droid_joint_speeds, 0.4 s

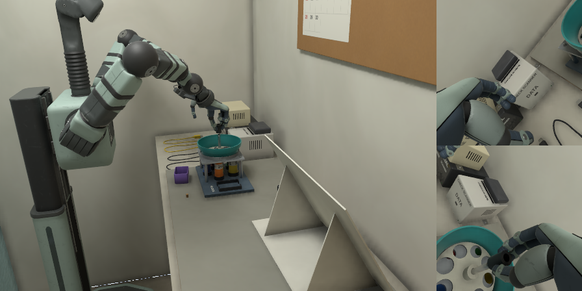R joints 141 21 57 111 43 -4 -19, 500 -29 210, 3 5 -100, 92 39 5, 11, tips 13 27 105, 21 52 106, 5 49 105, -9 36 47. L joints 152 38 46 126 57 0 -10, 469 190 196, 1 1 -100, -100 0 -1, 45, tips 12 -10 105, 20 -68 105, 6 -68 105, -9 -34 55. Torso joints 711. Base. Camera 288 -1310 620, 15 93 -35, 98 -18 -5

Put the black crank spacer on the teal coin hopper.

[-0.02, 0.00, -0.01, 0.02, -0.01, 0.03, 0.00, 1.00, 0.000, 0.000, 0.000, 0.000, 0.000, 0.000, 0.000, 0.000, 0.000, 0.000, 0.000, 0.000, 0.00, 0.00, 0.00, 0.00, 0.00, 0.00, 0.00, 0.44, 0.000, 0.000, 0.000, 0.000, 0.000, 0.000, 0.000, 0.000, 0.000, 0.000, 0.000, 0.000, 0.000, 0.000, 0.000, 0.000]
